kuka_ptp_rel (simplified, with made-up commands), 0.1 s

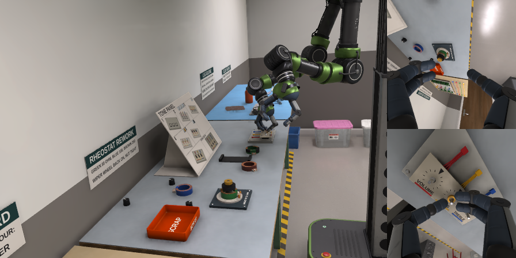R joints -27 17 59 34 -96 58, 441 35 34, 1 0 -100, 83 -56 1, 12, tips 0 -15 129, 12 14 130, -12 14 131. L joints 42 -3 115 -37 -106 -56, 345 557 229, 31 39 -87, -94 24 -23, 56, tips 0 37 134, 12 -36 136, -12 -36 136. Torso joints 836. Base. Camera 227 1777 572, 32 -91 -28, -95 -30 -9

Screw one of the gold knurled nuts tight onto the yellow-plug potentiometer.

R: PTP_REL {A1 -1.39, A2 1.81, A3 -2.85, A4 -6.11, A5 -2.89, A6 -10.44}
R: GRIP(11.6)
L: GRIP(55.1)
